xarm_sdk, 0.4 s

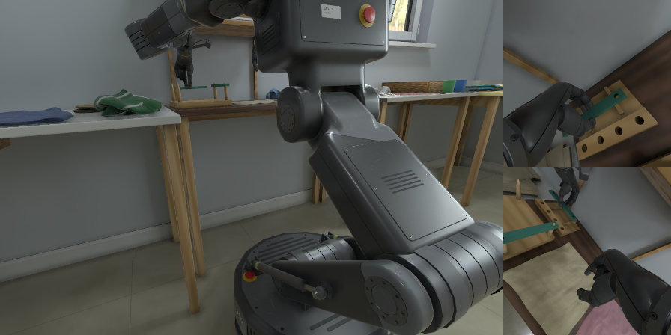R 502 -76 931, 0 0 -100, 93 37 0, 18, tips 15 24 124, 15 70 126, 7 44 74, -10 41 66, -21 39 59. L 696 208 865, 1 0 -100, -100 -1 -1, 17, tips 15 -30 124, 24 -62 125, 6 -62 125, -10 -43 56, -22 -41 51. Base. Camera -510 427 848, 87 -38 -32, -41 -91 -3
right.set_servo_cartesian([502.1, -76.0, 930.6, 179.9, -0.1, 111.9])
right.set_gripper_position(157)
right.move_thumb(15.1, 24.1, 124.2)
right.move_index(15.1, 70.0, 125.7)
right.move_middle(6.6, 43.6, 73.9)
right.move_ring(-9.7, 40.5, 65.6)
right.move_little(-21.0, 39.4, 59.2)
left.set_servo_cartesian([696.4, 207.9, 865.5, -179.6, 0.1, -89.7])
left.set_gripper_position(149)
left.move_thumb(15.1, -30.2, 124.0)
left.move_index(24.1, -62.2, 124.8)
left.move_middle(6.3, -61.8, 125.0)
left.move_ring(-10.2, -43.2, 55.7)
left.move_little(-21.8, -41.4, 51.2)
base.move(0.0, 0.0, 0.0)

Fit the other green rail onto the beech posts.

right.set_servo_cartesian([502.1, -76.1, 930.8, 179.8, 0.0, 111.9])
right.set_gripper_position(155)
right.move_thumb(15.3, 24.1, 124.2)
right.move_index(15.8, 69.5, 125.4)
right.move_middle(6.6, 43.5, 73.6)
right.move_little(-20.8, 39.4, 59.3)
left.set_servo_cartesian([655.3, 211.2, 891.5, -179.9, 0.1, -95.5])
left.set_gripper_position(16)
left.move_thumb(17.0, -49.9, 117.7)
left.move_index(22.7, -53.6, 121.9)
left.move_middle(6.2, -52.2, 120.9)
left.move_ring(-10.3, -43.5, 55.5)
left.move_little(-21.3, -41.4, 51.2)
base.move(0.0, 0.1, 0.0)
